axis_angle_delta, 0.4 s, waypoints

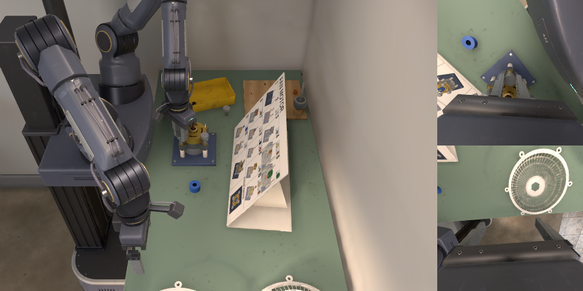R 231 -542 256, 0 0 -100, 0 -100 0, 110. L 276 -58 113, 0 0 -100, -70 71 0, 24. Base. Camera 402 -1026 1086, 0 69 -73, 100 0 0

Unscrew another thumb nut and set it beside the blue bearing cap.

right position: 0.0 0.0 0.0; rotation: -0.71 -0.70 -0.05 0.1
left rotation: 0.00 0.00 1.00 55.5; gripper: 0.0
base: 0.0 0.0 0.0
